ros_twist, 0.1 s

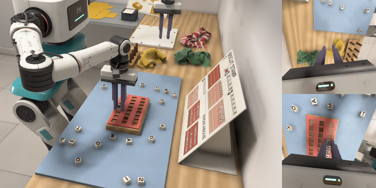R 389 -234 60, 0 0 -100, -100 1 0, 17. L 502 226 202, 0 0 -100, -97 -23 0, 27. Base. Camera 602 -1035 664, -13 83 -55, 98 19 5

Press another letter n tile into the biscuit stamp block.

right_twist: {linear: {x: 0.000, y: 0.000, z: -0.041}, angular: {x: 0.00, y: 0.00, z: 0.00}}
right_gripper: {position: 0.000}
left_twist: {linear: {x: 0.000, y: 0.000, z: 0.000}, angular: {x: 0.00, y: 0.00, z: 0.00}}
left_gripper: {position: 0.027}
cmd_vel: {linear: {x: 0.000, y: 0.000}, angular: {z: 0.00}}
